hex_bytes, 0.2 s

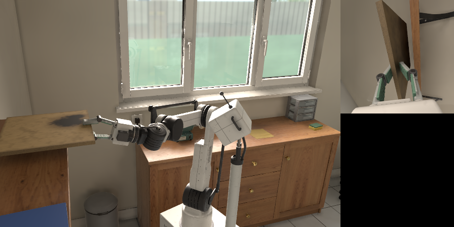R -278 407 945, -91 -29 -30, -28 96 -9, 13. Base. Camera 1808, 0 36 93, 100 -1 0

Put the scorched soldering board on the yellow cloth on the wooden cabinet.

80080080081D7FD7F4FFF7FE7FD7FE
